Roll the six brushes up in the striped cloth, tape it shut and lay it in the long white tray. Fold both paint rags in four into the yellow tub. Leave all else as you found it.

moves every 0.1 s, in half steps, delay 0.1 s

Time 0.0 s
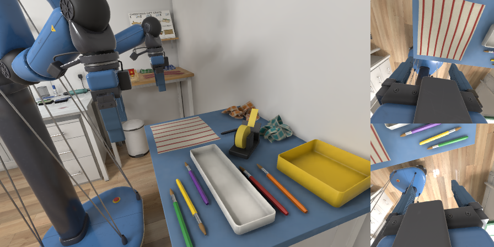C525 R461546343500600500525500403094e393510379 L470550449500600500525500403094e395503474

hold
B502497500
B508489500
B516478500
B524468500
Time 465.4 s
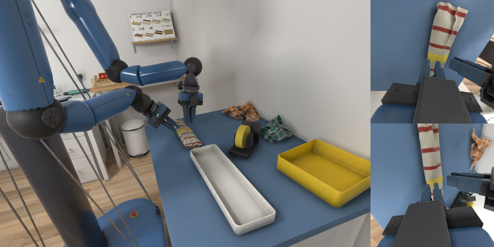C525 R484590428558577526571436531009e422532339 L496587436485599494407484466015e426529451

R500486492494500511526 L481470545502502491500
R501486494494500511500 L479472545505504493500
R501488496494502511510 L479474545505504493500
R502490498493504518500 L478478543502502491500
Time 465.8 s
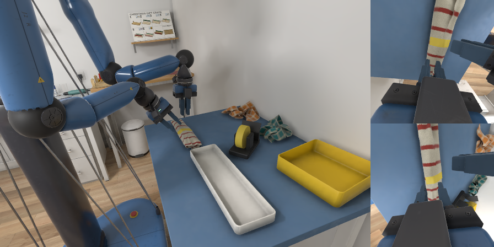C525 R484587427551583523576444533030e422532341 L493581445491600497406491468015e419531454

R502494500491504524510 L478482541503502493503
R505494505489504527500 L475484540503502493500
R507494507489506527510 L471484540503502493500
R512494508489506527500 L468484541503502493500
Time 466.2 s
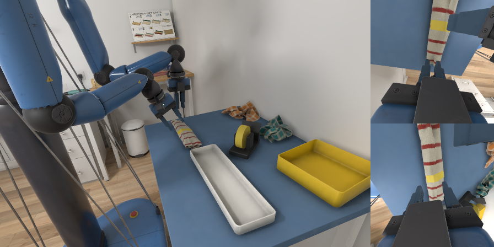C525 R485585427537592516585460534050e424533348 L487576455497600499405497469015e411532455

R514496509490504529510 L465486540502502491500
R518496511491506528500 L465488540502500491500
R521494514491506526510 L463488540503500493500
R522496516489504527500 L461490541505502493500
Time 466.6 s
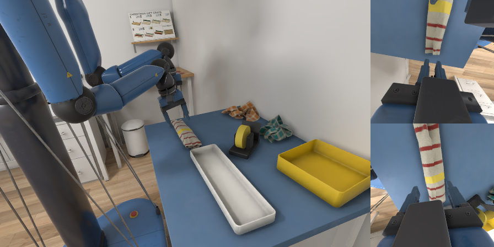C525 R488584429517598507593482532070e432532359 L480573464504600500405504470018e400533455

R522498518491504524500 L461494539505502493503
R515498511495504515500 L476498523
hold
L500498498
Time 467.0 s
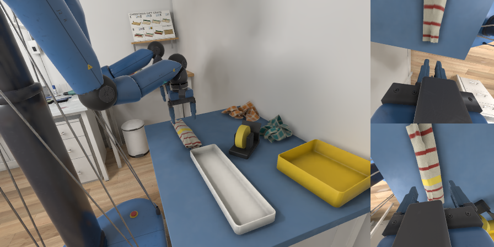C525 R492584432500600501595500530080e442530370 L472571471508600502405508471018e392533454

L500498498
hold
hold
R500514502
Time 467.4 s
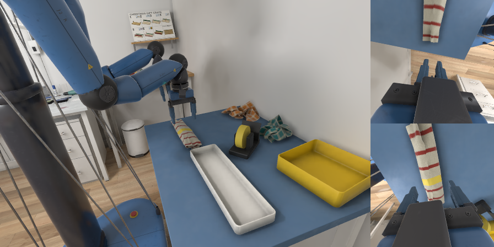C525 R492584432500600501595500530080e442530370 L472571471508600503405508471021e392533454

R500530502
R498536500
R498532500
R500528500
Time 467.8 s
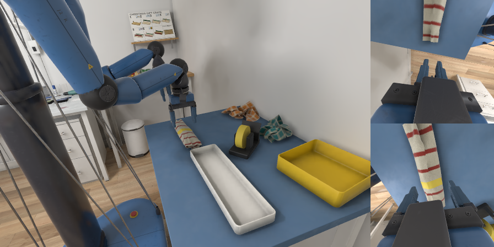C525 R492589432500600501595500530080e442530370 L472571471508600503405508471021e392533454

R500524500
R500522500
R500522500
R500520500
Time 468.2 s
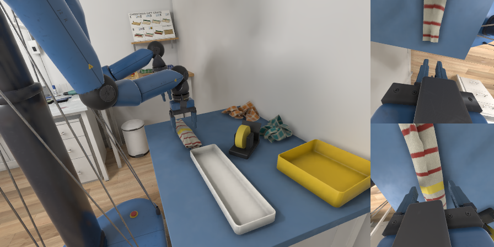C525 R492595432500600501595500530080e442530370 L472571471508600503405508471021e392533454

R500518500
R500516500
R500512500
hold
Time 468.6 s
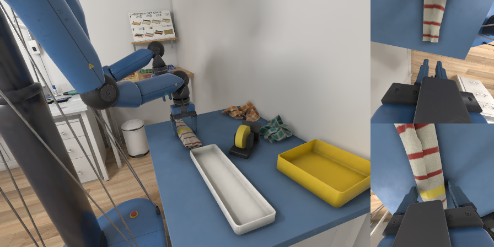C525 R492599432500600501595500530080e442529371 L472571471508600503405508471021e392533454

hold
hold
R500500498500500500492
hold
R500500500
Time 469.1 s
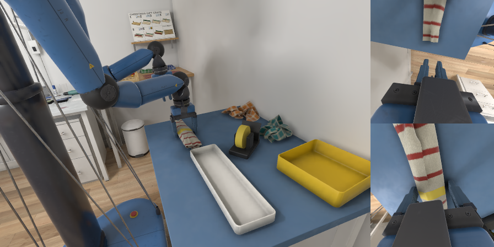C525 R492600432500600501595500530080e442529371 L472571471508600503405508471021e392533454

hold
hold
hold
R500500500500500500492
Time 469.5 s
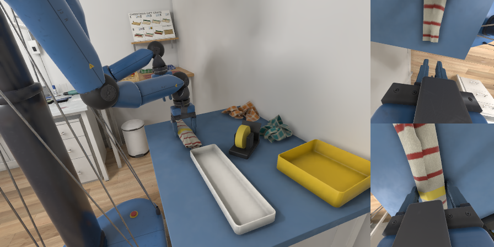C525 R492600432500600501595500530072e442529371 L472571471508600503405508471021e392533454

hold
hold
hold
R500498500500500500494
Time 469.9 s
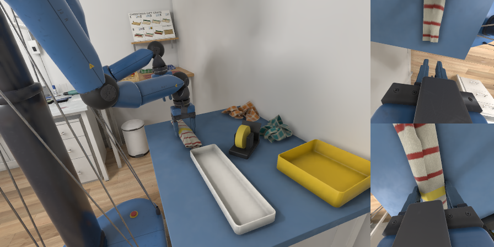C525 R492600432500600501595500530064e442529371 L472571471508600503405508471021e392533454

hold
hold
hold
hold
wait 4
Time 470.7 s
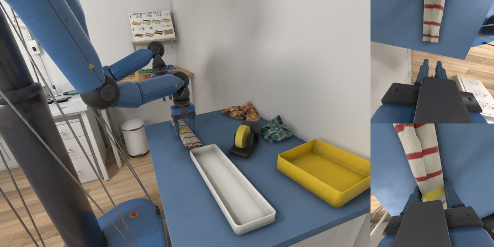C525 R492600432500600501595500530058e442529371 L472571471508600503405508471021e392533454

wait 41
R500500500500500500493
hold
hold
hold
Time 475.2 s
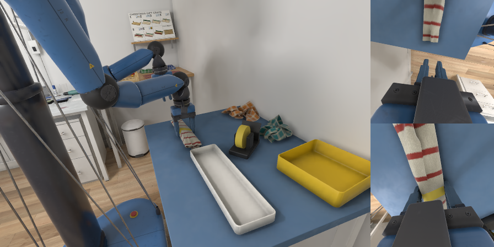C525 R492600432500600501595500530053e442529371 L472571471508600503405508471021e392533454

hold
hold
R498500500500500500494
hold
